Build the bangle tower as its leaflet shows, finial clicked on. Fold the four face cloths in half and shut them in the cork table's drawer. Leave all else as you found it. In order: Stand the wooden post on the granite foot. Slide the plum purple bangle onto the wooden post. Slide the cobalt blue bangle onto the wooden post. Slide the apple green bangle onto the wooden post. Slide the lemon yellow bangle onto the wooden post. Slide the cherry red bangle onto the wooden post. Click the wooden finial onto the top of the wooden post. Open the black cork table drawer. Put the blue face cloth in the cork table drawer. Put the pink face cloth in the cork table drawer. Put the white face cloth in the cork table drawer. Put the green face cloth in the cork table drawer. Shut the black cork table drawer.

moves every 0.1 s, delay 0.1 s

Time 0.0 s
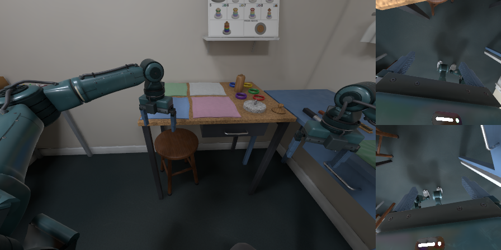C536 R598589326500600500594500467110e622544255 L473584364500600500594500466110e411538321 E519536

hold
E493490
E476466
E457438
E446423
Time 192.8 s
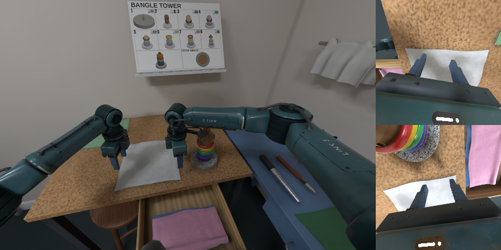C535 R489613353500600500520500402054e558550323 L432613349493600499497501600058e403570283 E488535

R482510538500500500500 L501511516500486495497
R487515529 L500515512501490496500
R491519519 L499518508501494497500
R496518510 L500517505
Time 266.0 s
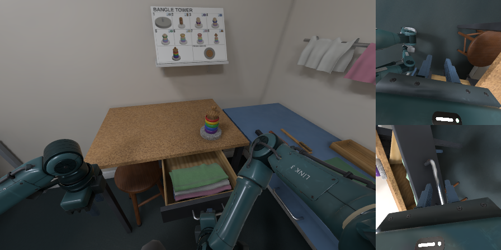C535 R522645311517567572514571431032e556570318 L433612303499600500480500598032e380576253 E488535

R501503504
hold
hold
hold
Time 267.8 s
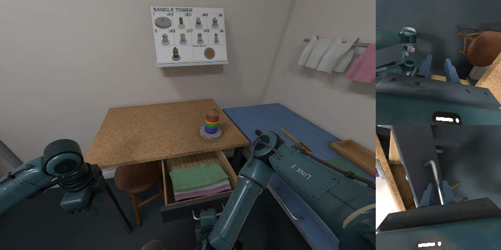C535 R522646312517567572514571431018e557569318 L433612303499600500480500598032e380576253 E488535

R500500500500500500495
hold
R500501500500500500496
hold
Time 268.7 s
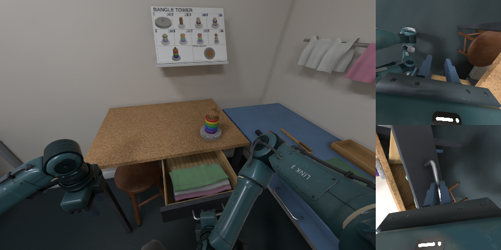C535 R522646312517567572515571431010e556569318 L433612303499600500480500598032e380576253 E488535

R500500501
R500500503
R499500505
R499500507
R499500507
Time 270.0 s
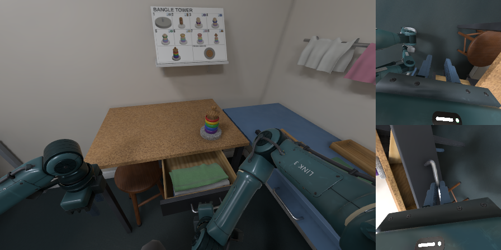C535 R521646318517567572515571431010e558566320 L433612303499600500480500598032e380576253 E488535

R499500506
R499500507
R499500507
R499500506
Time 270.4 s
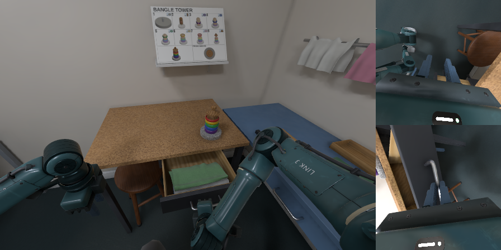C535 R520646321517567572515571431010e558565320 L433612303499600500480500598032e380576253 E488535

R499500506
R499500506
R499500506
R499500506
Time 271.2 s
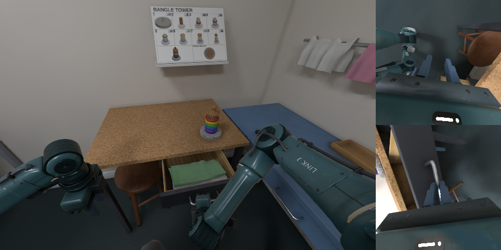C535 R519646326517567572515571431010e558563320 L433612303499600500480500598032e380576253 E488535

R499500507
R500500506
R500500506
R500500506
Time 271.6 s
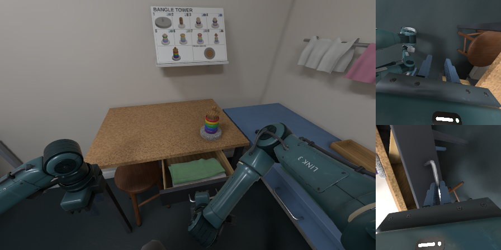C535 R519646328516567572515571431010e559562321 L433612303499600500480500598032e380576253 E488535

R500500506
R500500506
R500500506
R500500506
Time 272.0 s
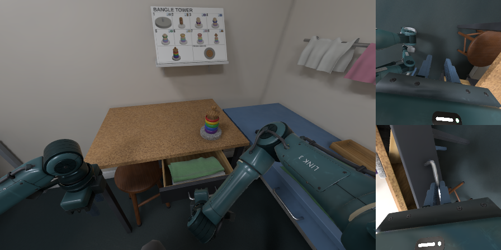C535 R518646331516567572515571431010e559562321 L433612303499600500480500598032e380576253 E488535

R500500506
R500500507
R500500507
R500500506
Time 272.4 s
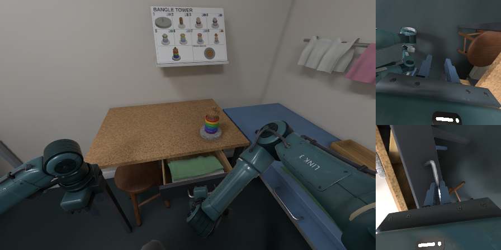C535 R518646333516567572515571431010e559561321 L433612303499600500480500598032e380576253 E488535

R500500506
R500500507
R500500507
R500500507
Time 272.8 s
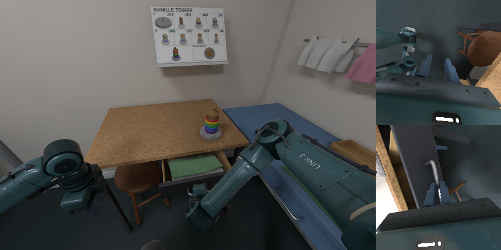C535 R517646336516567572515571431010e559560321 L433612303499600500480500598032e380576253 E488535

R500500506
R500500506
R500500506
R500500507
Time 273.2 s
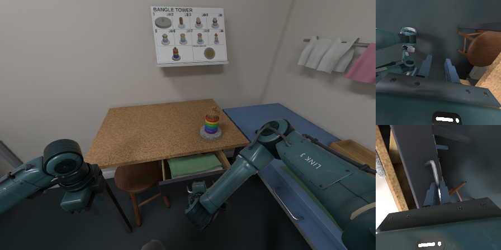C535 R517646338516567572515571431010e559560321 L433612303499600500480500598032e380576253 E488535

R500500507
R500500506
R500500506
R500500506
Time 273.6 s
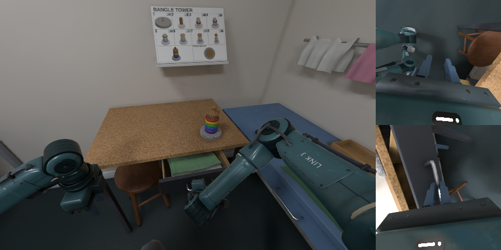C535 R516646341516567572515571431010e559559321 L433612303499600500480500598032e380576253 E488535

R500500507
R500500506
R500500506
R500500506
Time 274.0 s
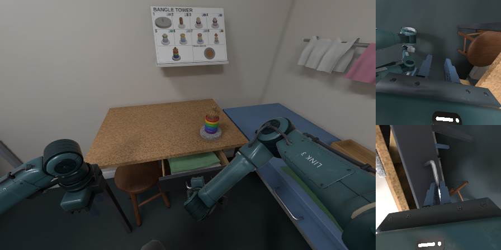C535 R516646343516567572515571431010e559559321 L433612303499600500480500598032e380576253 E488535

R500500507
R500500507
R500500506
R500500506
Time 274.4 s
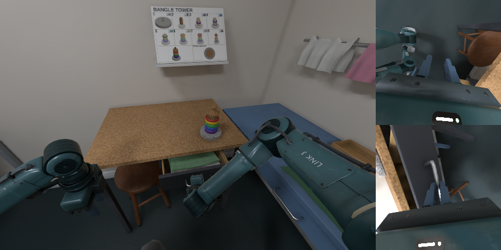C535 R515646345516567572515571431010e559559321 L433612303499600500480500598032e380576253 E488535

R500500507
R500500507
R500500507
R500500506
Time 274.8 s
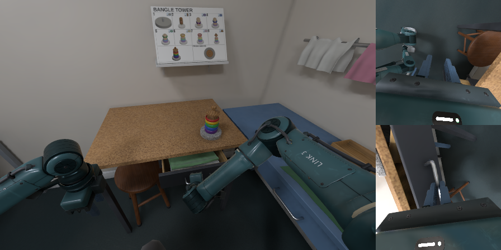C535 R515646348516567572515571431010e559558322 L433612303499600500480500598032e380576253 E488535

R500500506
R500500507
R500501507
R500501506
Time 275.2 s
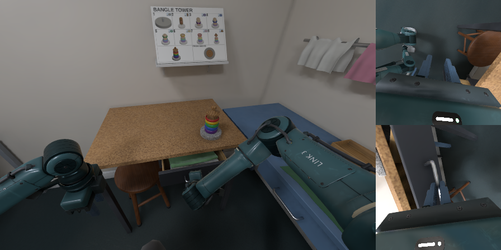C535 R514646351516567572515571431010e559558322 L433612303499600500480500598032e380576253 E488535

R501501506
R501501506
R501501507
R500501507
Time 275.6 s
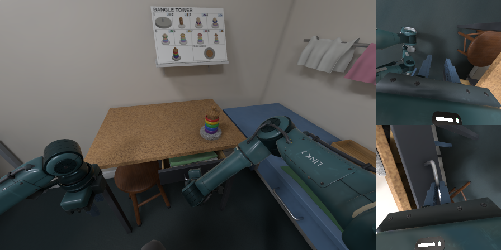C535 R514646353516567572515571431010e559558322 L433612303499600500480500598032e380576253 E488535

R500501507
R501501506
R501501506
R501501506
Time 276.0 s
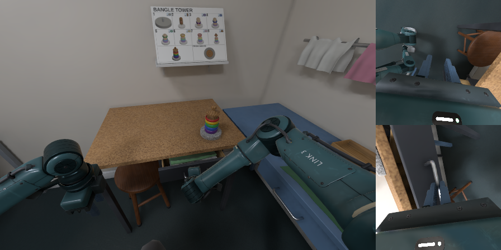C535 R513646355516567572515571431010e558558322 L433612303499600500480500598032e380576253 E488535

R501501506
R501501506
R501501507
R501501507
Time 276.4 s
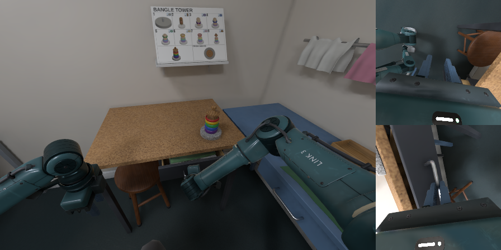C535 R512646358516567572515571431010e558558322 L433612303499600500480500598032e380576253 E488535

R501501507
R501501506
R501501506
R501501506
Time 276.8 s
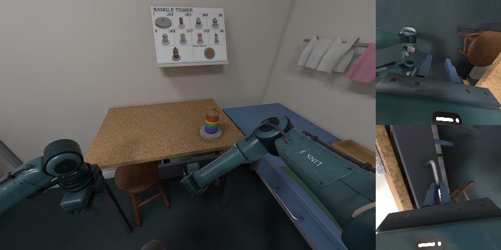C535 R512646360516567572515571431010e558558322 L433612303499600500480500598032e380576253 E488535

R501501507
R501501507
R501501506
R501501506
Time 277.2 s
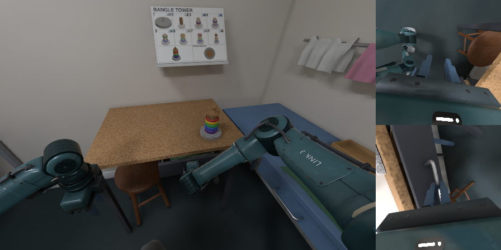C535 R511646363516567572515571431010e557558322 L433612303499600500480500598032e380576253 E488535

R501501506
R501501507
R501501507
R501501507
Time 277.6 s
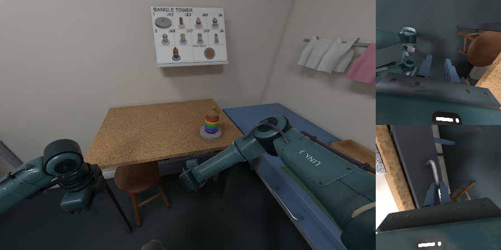C535 R511646365516567572515571431010e557558322 L433612303499600500480500598032e380576253 E488535

R501501506
R501501506
R501501506
R501501506
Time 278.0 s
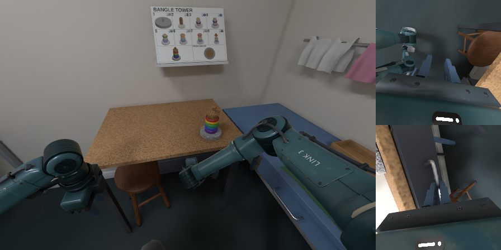C535 R510646368516567572515571431010e556558322 L433612303499600500480500598032e380576253 E488535

R501501506
R501501507
R501501507
R501501506
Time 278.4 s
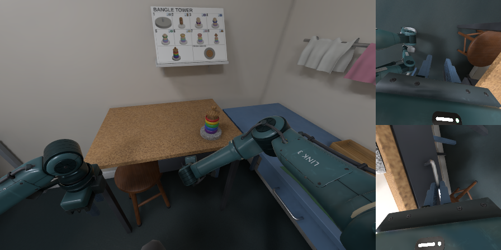C535 R510646370516567572515571431010e555558322 L433612303499600500480500598032e380576253 E488535

R501501506
R501501506
R501501507
R501501507
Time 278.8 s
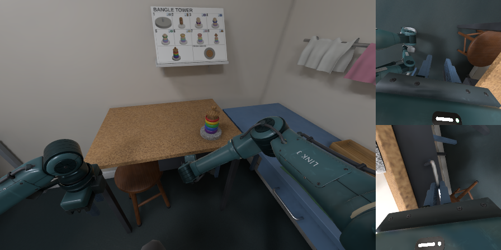C535 R509646372516567572515571431010e555558322 L433612303499600500480500598032e380576253 E488535

R501501508
R500501500500500500500
hold
hold
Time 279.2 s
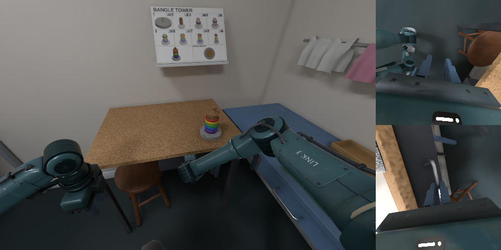C535 R509646372516567572516570431010e555558322 L433612303499600500480500598032e380576253 E488535

hold
R500501501
R500501501500500501524
hold
hold
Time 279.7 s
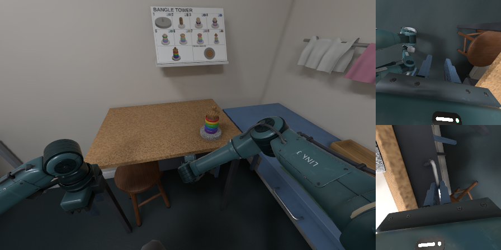C535 R509646372516567572515571431017e555558322 L433612303499600500480500598032e380576253 E488535

hold
hold
hold
hold
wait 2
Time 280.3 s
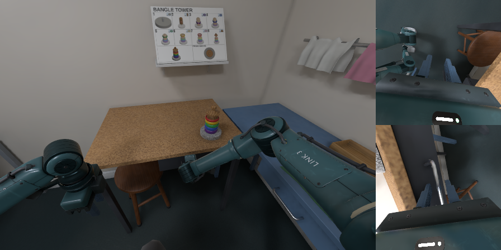C535 R509646372516568572515571431034e555558322 L433612303499600500480500598032e380576253 E488535

R500499499 L500500500500500500514
R499495495
R498490490500500500503 L500500500500500500534
R498484483499500500500
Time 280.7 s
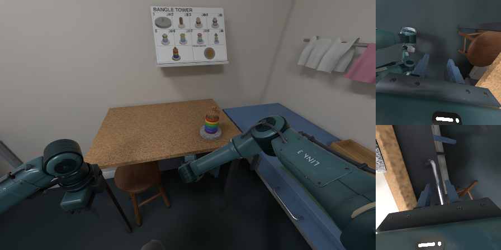C535 R509644370515568572515570431035e556557322 L433612303499600500480500598055e380576253 E488535

R501480479498500500513 L500500500500500500527
R509479479495500500500
R517482481493499500514 L500500500500500500515
R522483483491499501500
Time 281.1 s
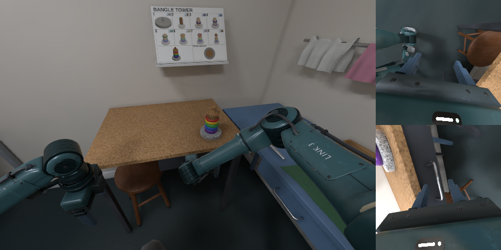C535 R512636361515572568515566426056e563550323 L433612303499600500480500598088e380576253 E488535

R524484484490498501516 L500500500500500500506
R524484485490498501500
R525484485490498501517e531478492 L500500500500500500505e500500500
R525484485489499501500e535480489
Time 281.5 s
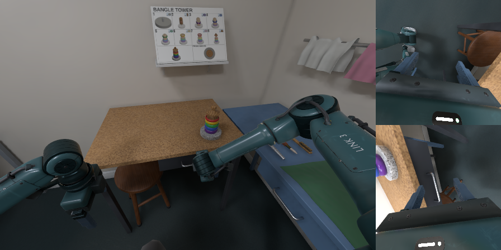C535 R522629354511581557516555418081e577541320 L433612303499600500480500598099e380576253 E488535

R525484484489499501517e539492485 L500500500500500500506
R525484484490498501500
R524484485490498501512 L500500500500500500503
R520486487491499501500
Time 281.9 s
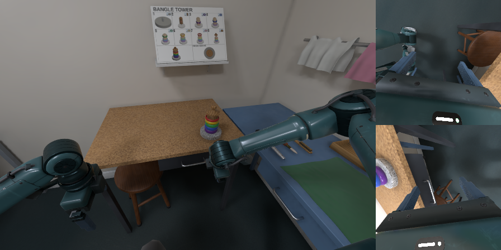C535 R533621348508589544518542411106e593536313 L433612303499600500480500598108e380576253 E488535

R517489489493499500504 L500500500
R513492492495499500500
R509495495496500500500
R504497498
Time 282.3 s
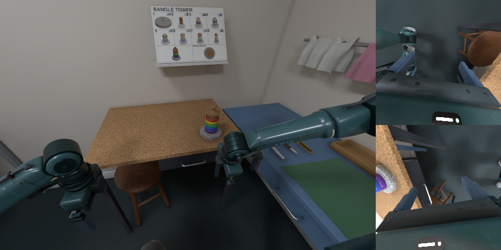C535 R539618344507593537518535408110e600533308 L433612303499600500480500598108e380576253 E488535

hold
hold
hold
hold
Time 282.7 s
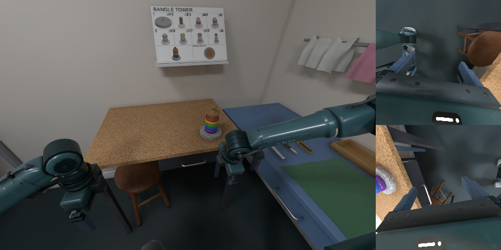C535 R539617344508593536518534408110e600533308 L433612303499600500480500598108e380576253 E488535

hold
hold
hold
hold
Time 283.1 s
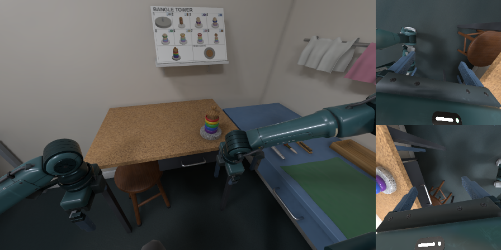C535 R539617344508593536518534408110e600533308 L433612303499600500480500598108e380576253 E488535

hold
